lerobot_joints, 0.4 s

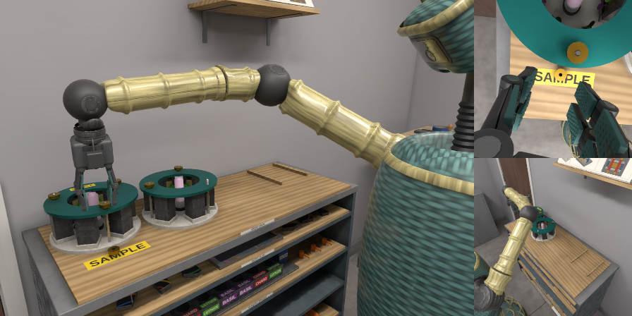R joints 119 -6 77 70 -65 -87 -83, 738 297 1057, 12 -5 -99, -43 -90 0, 50. Torso joints 511. Base. Camera 46 690 1362, 56 -78 -28, -81 -59 0
{"j1.pos": 118.8, "j2.pos": -5.7, "j3.pos": 76.7, "j4.pos": 69.7, "j5.pos": -64.9, "j6.pos": -87.0, "j7.pos": -83.5, "grip.pos": 45, "t1.pos": 510.7, "forward.pos": 0.0, "left.pos": 0.0, "turn_left.pos": 0.0}

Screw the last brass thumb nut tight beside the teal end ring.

{"j1.pos": 115.3, "j2.pos": -3.3, "j3.pos": 73.9, "j4.pos": 76.1, "j5.pos": -68.0, "j6.pos": -81.6, "j7.pos": -81.6, "grip.pos": 45, "t1.pos": 510.1, "forward.pos": 0.0, "left.pos": 0.0, "turn_left.pos": 0.0}
